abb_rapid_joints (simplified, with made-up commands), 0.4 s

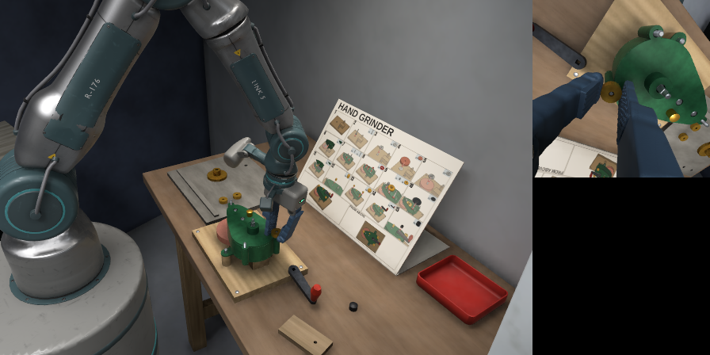R joints 30 31 122 14 31 -40, 426 -190 111, 1 13 -99, 2 99 13, 23. Torso joints 257. Base. Camera -213 -674 759, 66 52 -54, 62 -78 1
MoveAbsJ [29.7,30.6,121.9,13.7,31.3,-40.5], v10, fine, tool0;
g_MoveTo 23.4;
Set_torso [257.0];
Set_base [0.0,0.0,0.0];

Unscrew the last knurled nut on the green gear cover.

MoveAbsJ [27.3,31.7,119.5,1.1,36.1,-85.4], v150, fine, tool0;
g_MoveTo 10.4;
Set_base [0.1,-0.2,0.0];
